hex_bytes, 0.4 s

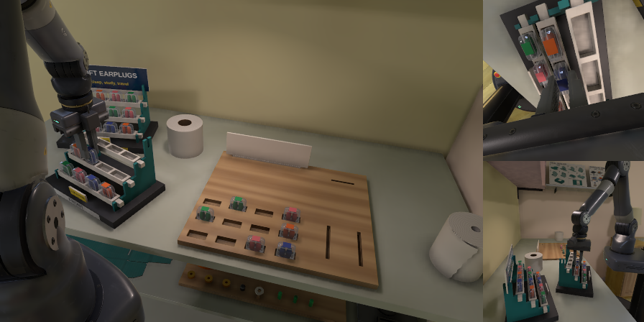R -346 467 675, 0 100 0, 53 0 85, 16. Base. Camera 1320, 3 58 82, 100 -5 0

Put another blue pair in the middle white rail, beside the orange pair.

7FE800862800800800DE7800800800
